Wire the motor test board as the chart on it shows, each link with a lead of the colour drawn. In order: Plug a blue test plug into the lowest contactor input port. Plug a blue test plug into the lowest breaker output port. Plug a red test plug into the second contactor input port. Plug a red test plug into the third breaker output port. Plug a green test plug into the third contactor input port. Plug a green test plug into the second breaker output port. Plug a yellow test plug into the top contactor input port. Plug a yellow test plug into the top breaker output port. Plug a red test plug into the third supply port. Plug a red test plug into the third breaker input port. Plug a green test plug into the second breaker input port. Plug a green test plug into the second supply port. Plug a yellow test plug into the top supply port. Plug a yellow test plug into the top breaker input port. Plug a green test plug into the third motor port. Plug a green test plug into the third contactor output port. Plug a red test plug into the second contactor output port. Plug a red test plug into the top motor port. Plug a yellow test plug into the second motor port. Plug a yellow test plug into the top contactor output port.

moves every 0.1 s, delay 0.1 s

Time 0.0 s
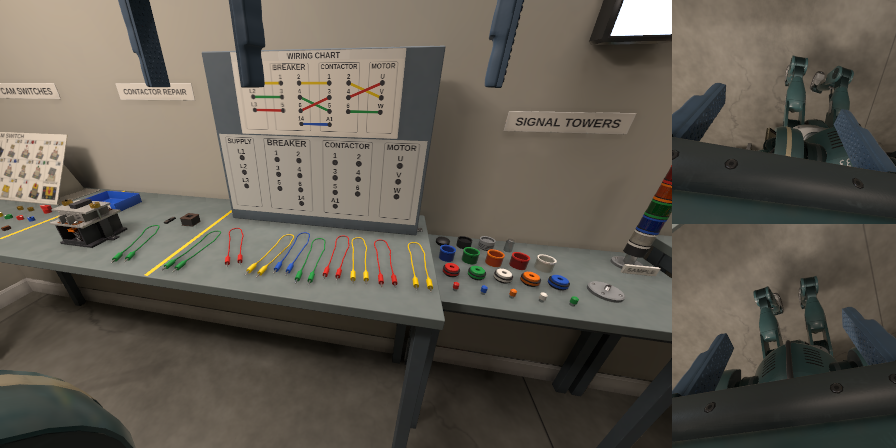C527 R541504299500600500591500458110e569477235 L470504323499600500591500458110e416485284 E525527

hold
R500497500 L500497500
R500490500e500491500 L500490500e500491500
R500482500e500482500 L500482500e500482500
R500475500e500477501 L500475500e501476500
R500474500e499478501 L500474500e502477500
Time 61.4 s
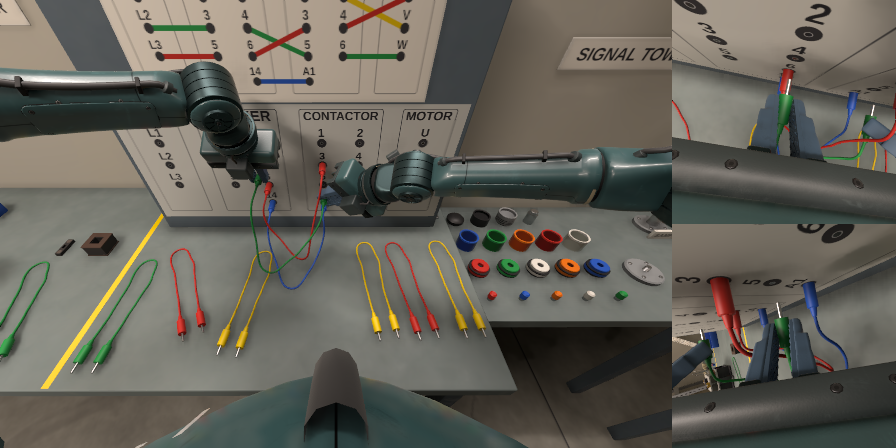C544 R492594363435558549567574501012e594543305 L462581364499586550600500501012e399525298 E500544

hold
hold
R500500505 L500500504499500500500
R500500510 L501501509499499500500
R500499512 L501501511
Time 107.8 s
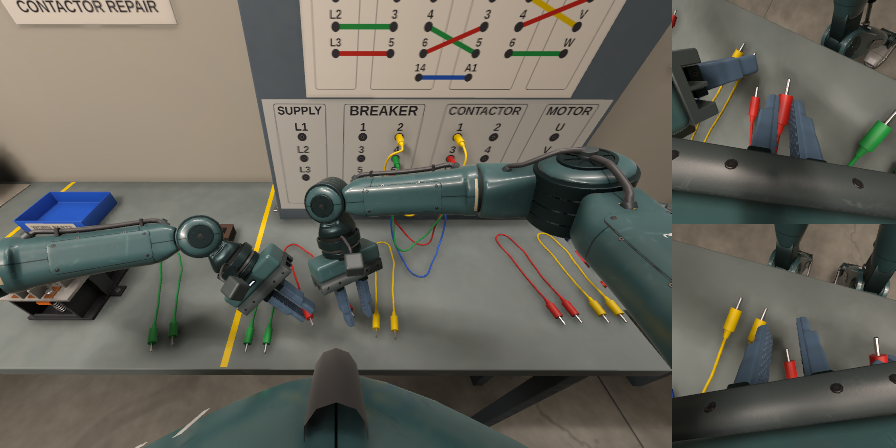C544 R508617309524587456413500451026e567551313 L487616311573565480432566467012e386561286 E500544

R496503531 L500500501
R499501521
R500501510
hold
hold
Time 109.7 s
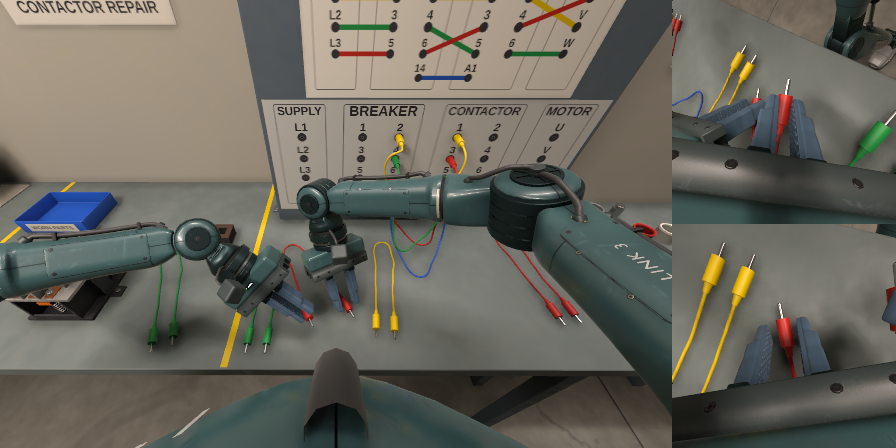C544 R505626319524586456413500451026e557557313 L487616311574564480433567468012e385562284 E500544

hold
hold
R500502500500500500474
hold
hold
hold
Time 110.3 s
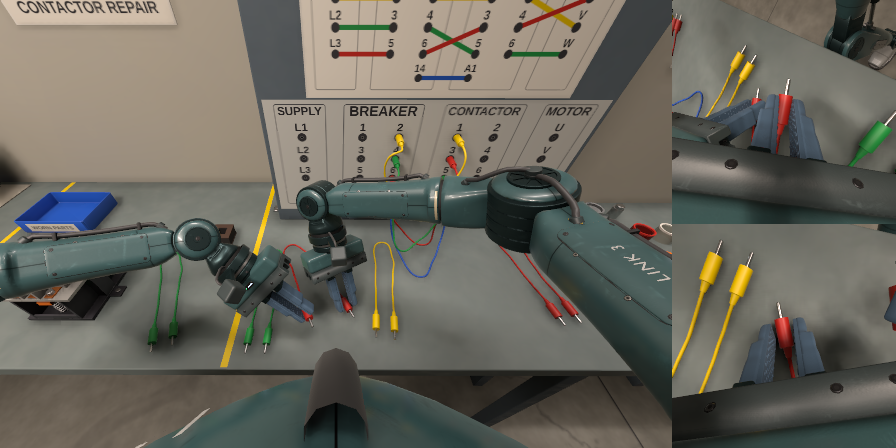C544 R505626319524586456413500451015e557557313 L487616311574564480433567468012e385562285 E500544

hold
hold
R501498497 L500495499
R501489492 L499485497
R502479481500503500500e515486502 L497476493500500502500
R506473467500508500500e528482501 L494471488498502504500e493480498
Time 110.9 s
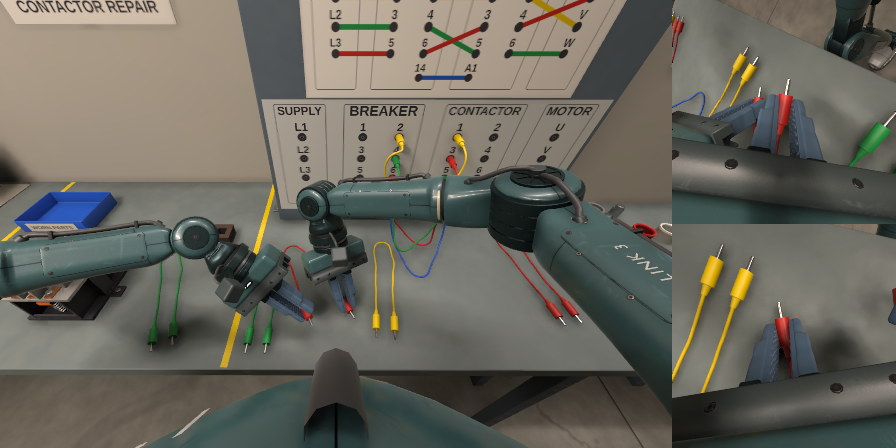C544 R505625318524586456413500451012e558556313 L487613310574564480433567468012e384561284 E500544

R513468465500516500500 L493472487496504508500
R519462476499524500500 L494474490494506513500
R523459488499530500500 L495477494494506516500
R524459495499532500500e553480485 L495479497494505517500
R522460498499534500500 L495480499494500516500
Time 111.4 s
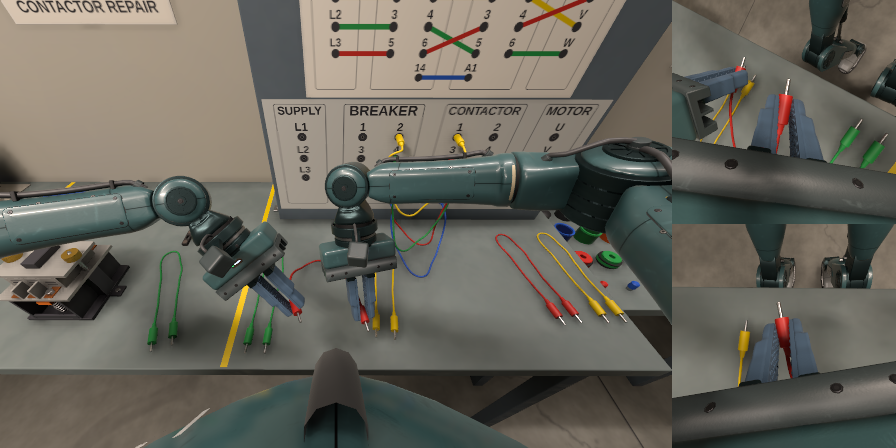C544 R513608305510587451402500481012e579547311 L484599305560574470421552469012e385551288 E500544

R519463501499535500500 L496481501494494515500
R514468503499536500500e543485476 L497481503494487514500
R510472505500537500500e536484476 L497481505493480512500
R506476507500538500500e533486475 L498482506493474510500
R503479508499540500500e530491475 L498484508493468509500
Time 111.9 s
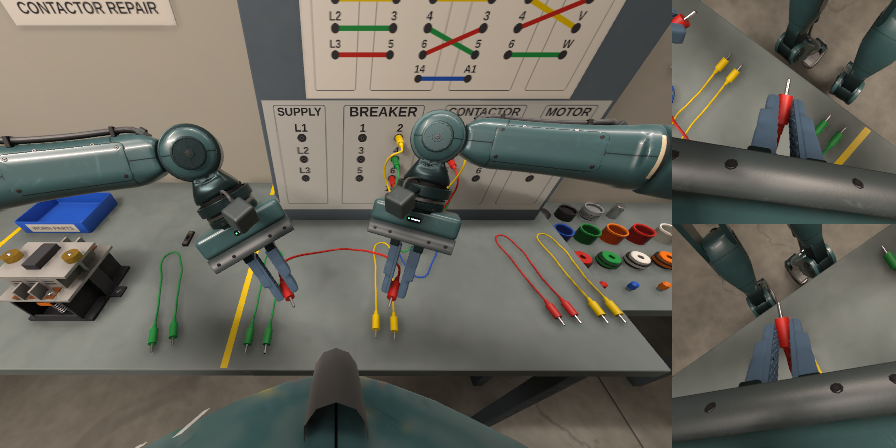C544 R521590306479587455410500543012e602538300 L482589306545584468417526451012e389541293 E500544

R501481510499540501500e524491477 L498484510493464508500
R499484511500539500500e522491478 L498486511493462506500
R498488512500538500500e517492481 L498488512492462504500
R498490514499539500500e514491483 L498490515492461503500
R499493516499539500500e510490486 L498492516493460502500
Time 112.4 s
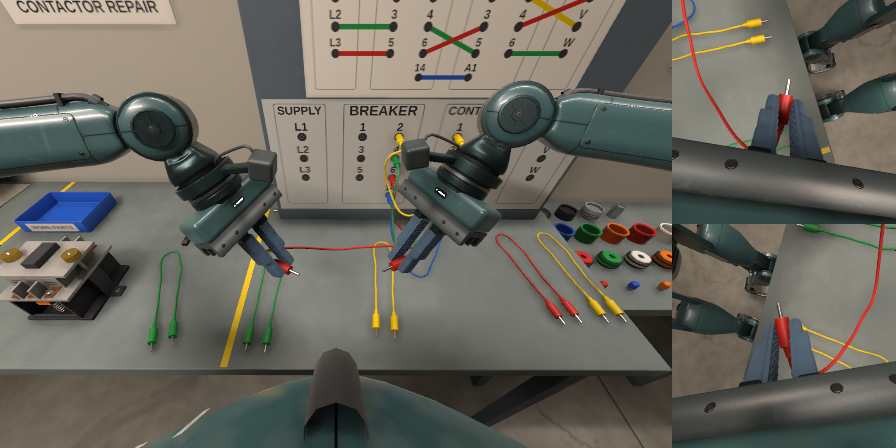C544 R522581311454587480459499591012e614533288 L481581311548586486459508409012e386533289 E500544

R498494517500539500500e507489489 L498494517493460501500
R498496518500539500500e503488493 L497496519494460499500
R498498519499539500500e499486498 L497498521494461499500
R498500521499539500500 L497500522495461498500
R498502523500539500500 L498501523495461497500
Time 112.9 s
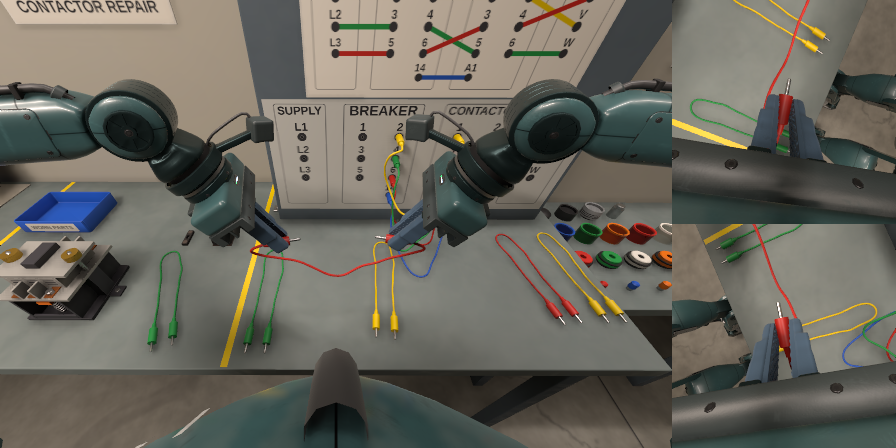C544 R521578320452587514527500596012e617527283 L480578320549586510528495404012e385527285 E500544

R498503525500540500500 L497502525495460496500e508489504
R497504526499540501500 L497502527496460495500
R496504529499539501500 L498504530496461494500
R496506533500537500500e466489525 L499505533496463492500
R495507539500535500500e461492526 L500507539495466490500
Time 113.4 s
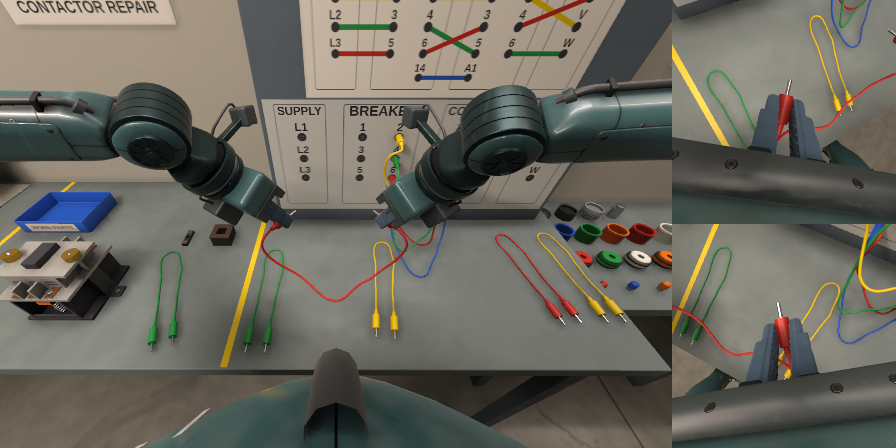C544 R519580333472587541583500556012e607521292 L479580334539585535582484446012e388523288 E500544

R493508545500532500500e459496526 L502508545496469487500
R491512549500527500500e459503525 L504511550497473486500
R491517552500521500500e460510523 L506516552499478487500
R492522550500515501500e467516519 L507521549500485490500
R496525542e477518514 L508524541500493495500
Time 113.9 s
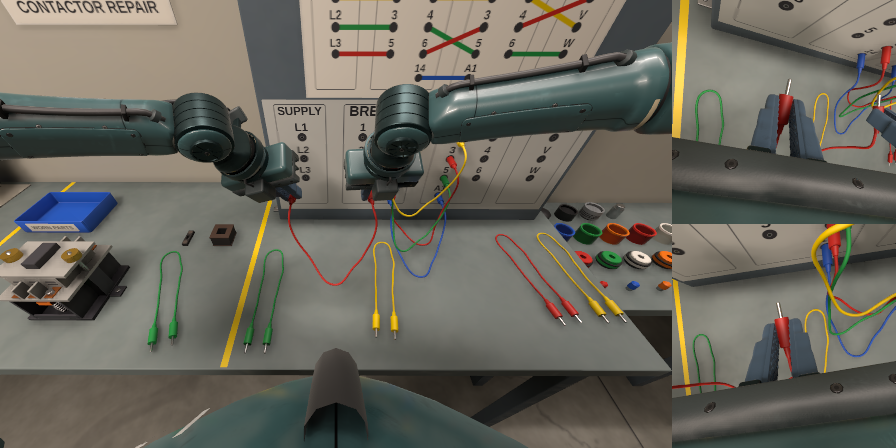C544 R515585356497587550600500507013e586520305 L480585357535580548593463495012e396527296 E500544

R498522530 L507521531
R500516519 L505515520
R500509510 L502508510
R500503504 L501503504
R500500501
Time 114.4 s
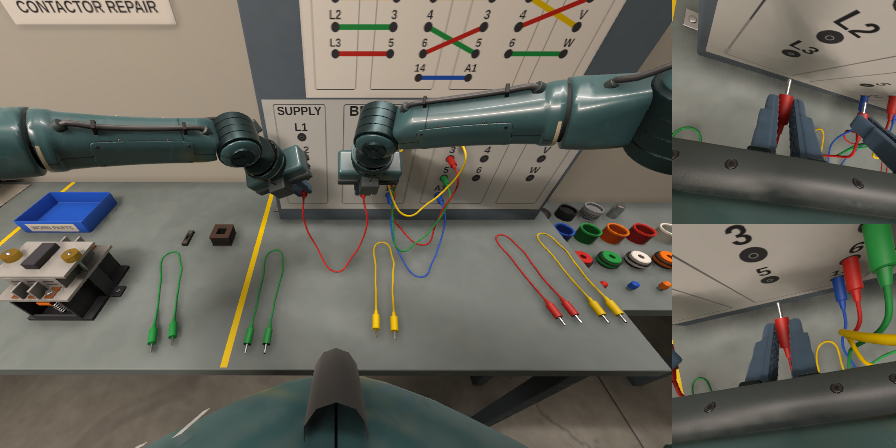C544 R514595371499587550600501501013e579528309 L482595372535579550591459501012e404533303 E500544

hold
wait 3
R499500500
hold
hold
hold
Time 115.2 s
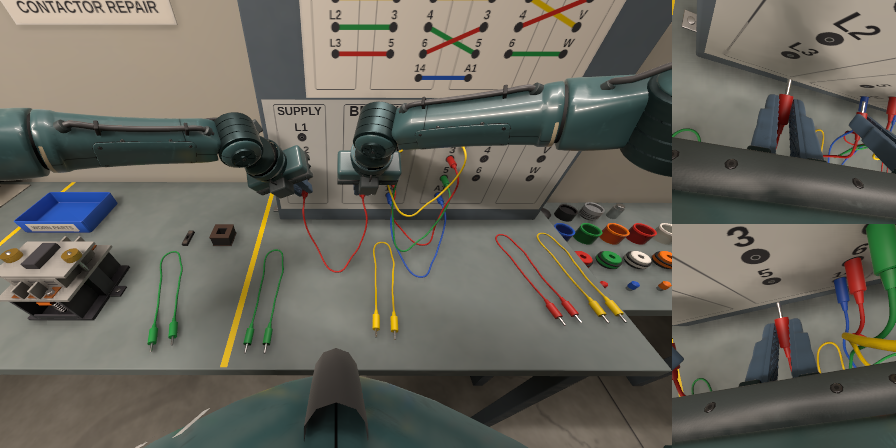C544 R514595371499587550600501501012e579528309 L483595372535579550591459500012e404534303 E500544

R499499504 L499500505
R498499508 L497501510499499500500
R498499510500501500500 L498501512
R499500510 L499501511e506499503
R500500511 L500500511
R500500511 L500499511
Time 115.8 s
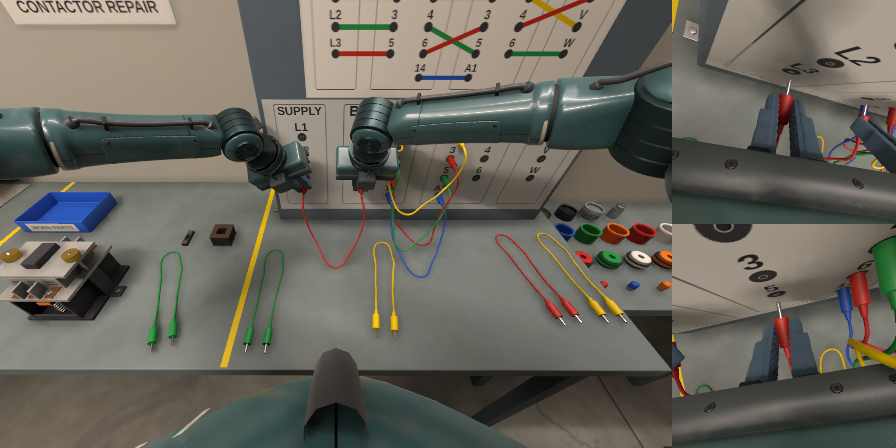C544 R513595375499587550600501500012e576529310 L482595376535580550591459502012e406534304 E500544

R500500512 L500500512
R500500513 L500499514501500500500
R500500516502499500500 L500499516502499500500
R500500516504499500500 L500499516503499500500
R500500515 L500499516504499500500
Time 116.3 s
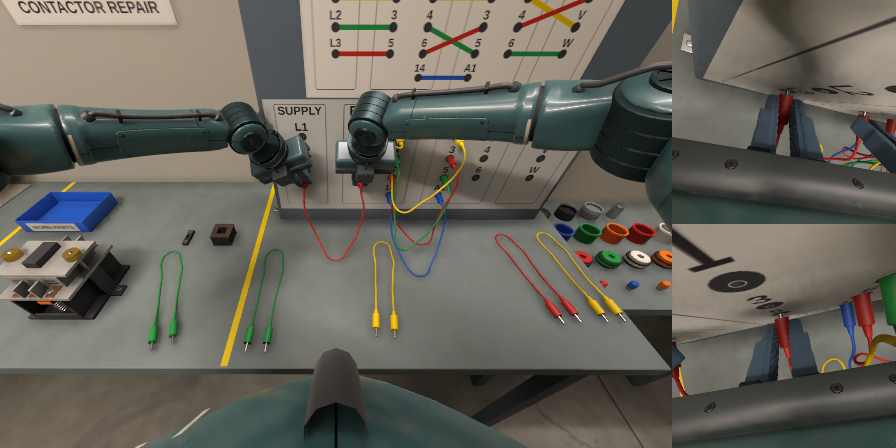C544 R513595380500587549600500500012e574531312 L482595381534580549591460502012e409535307 E500544

hold
R500500511
hold
R500500510 L499499511
R500500506501500501500 L500499507502499499500
R500500503500500501514 L500500502501500499514
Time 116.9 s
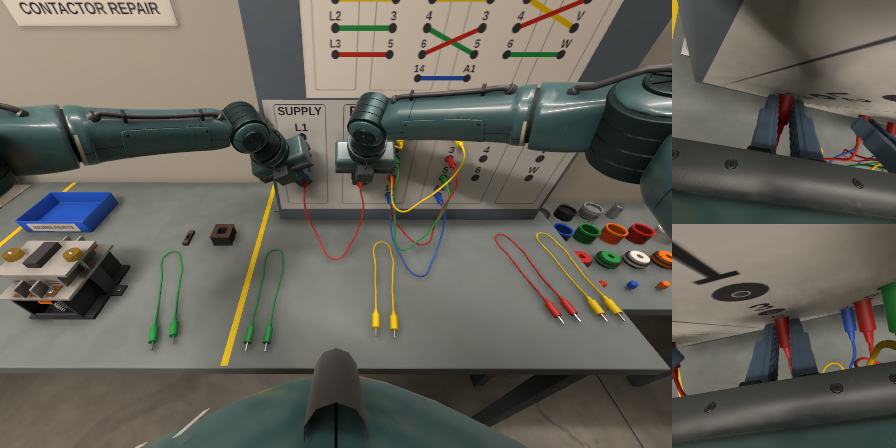C544 R513595381500586550600500500012e573531312 L482595382534580550592460502012e409535307 E500544

R500500502
L500501500
R499501500
R500500499e499496500 L498500499500500500500
R501493493 L497493493500500501500
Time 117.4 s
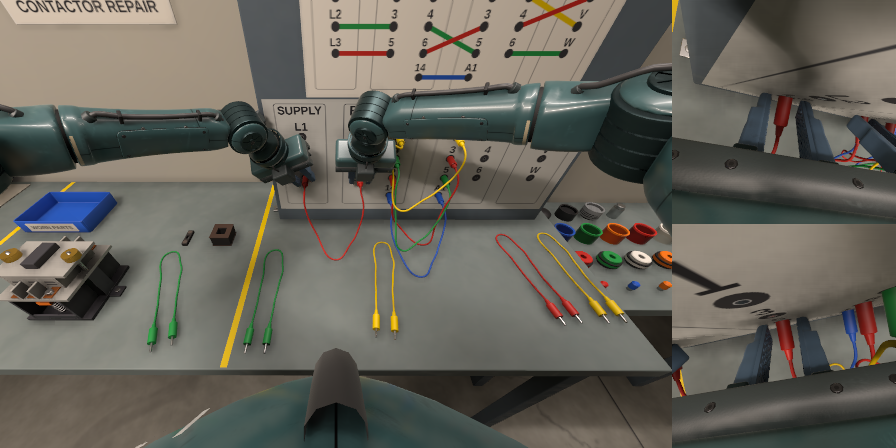C544 R513595381499586550600501500026e574531311 L482595382535579550591459501026e409535306 E500544

R501485483500499499500 L494486484500501502500
R502478467500497499500 L492480467500503505500e483479487
R503478453500494500500 L491479452500506509500e479474482
R502483445500488500500 L489484445501512511500e476479479
R498491445499481500500 L487492445501519512500e472489477
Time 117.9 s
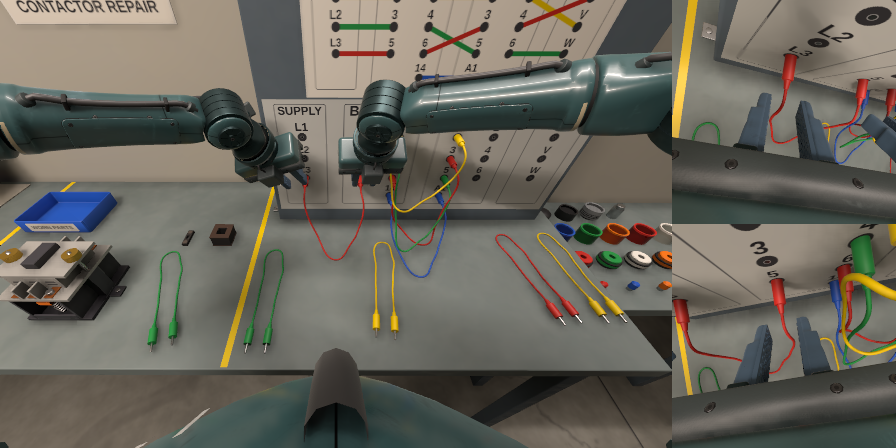C544 R514586365497586551600500506026e581523308 L478587367530582549595468495026e402528301 E500544

R492498450499474500500 L484499450502526511500e470496475
R488502456499469500500 L482502455502531510500e469500473
R485505461500466500500 L480505460503534509500
R483507465500465500500 L480506464503536507500
R483508468500464500500e511507495 L480508467503537506500
